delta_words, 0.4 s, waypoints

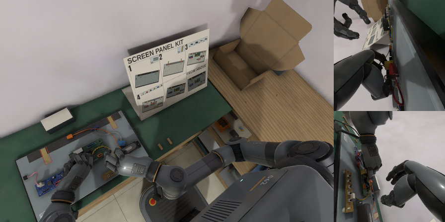R -65 622 111, -53 63 56, -81 -57 -13, 42, tips 16 18 124, 26 76 124, 6 76 125, -13 41 66. L -221 697 115, -47 48 74, -73 25 -63, 6, tips 15 -31 107, 25 -62 109, 6 -44 66, -13 -42 58. Base. Camera 733, 16 89 43, 98 -18 0

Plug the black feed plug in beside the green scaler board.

R right 0 close 1i500499501m500500500r500500500 L up 3 tipnear 1 tipleft 2 open 13t503509500i501491500m500500509r500502509 B500500500
